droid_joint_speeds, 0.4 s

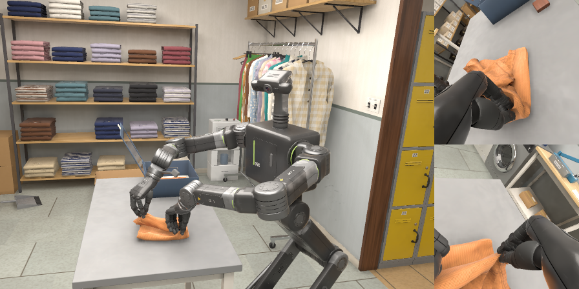R joints 74 37 -72 99 50 -71 46, 558 -118 90, 0 0 -100, 96 27 0, 0, tips 13 42 126, 22 50 126, 2 51 127, -13 47 122, -28 49 109. L joints 85 26 -97 95 95 -45 -22, 439 -31 35, 0 0 -100, -7 100 0, 0, tips 14 -37 125, 19 -52 126, 4 -52 125, -12 -47 122, -27 -49 109. Torso joints 273. Base. Camera 982 1107 713, -50 -83 -26, -86 51 4

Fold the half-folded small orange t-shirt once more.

[-0.08, 0.17, 0.02, 0.33, -0.12, -0.13, 0.27, 1.00, 0.000, 0.000, 0.000, 0.000, 0.000, 0.000, 0.000, 0.000, 0.000, 0.000, 0.000, 0.000, 0.000, 0.000, 0.000, 0.00, 0.00, 0.00, 0.00, 0.00, 0.00, 0.00, 1.00, 0.000, 0.000, 0.000, 0.000, 0.000, 0.000, 0.000, 0.000, 0.000, 0.000, 0.000, 0.000, 0.000, 0.000, 0.000, 0.000, 0.000, 0.000, 0.000]
